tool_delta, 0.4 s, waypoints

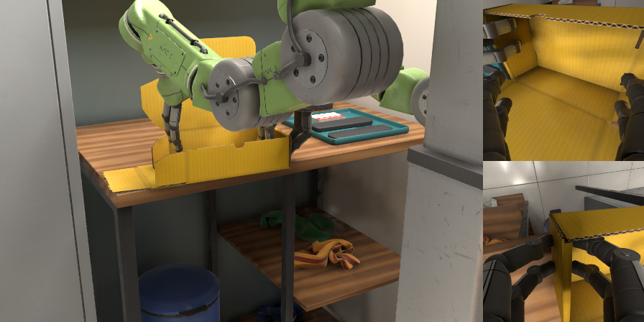R 75 344 1128, -28 96 0, -89 -26 -38, 15, tips 18 -16 145, 18 15 144, -18 14 144, -18 -16 145. L -79 279 1099, 34 81 47, -83 50 -25, 126, tips 19 74 147, 18 -74 147, -18 -73 147, -18 74 147. Base. Camera 1183, 0 32 95, 100 1 0

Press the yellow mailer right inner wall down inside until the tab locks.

R500500500500500500485t500519491i500474487m500473487r500532482 L491494548471521490500t500500499i500500500m500500500r500500501 B500500500
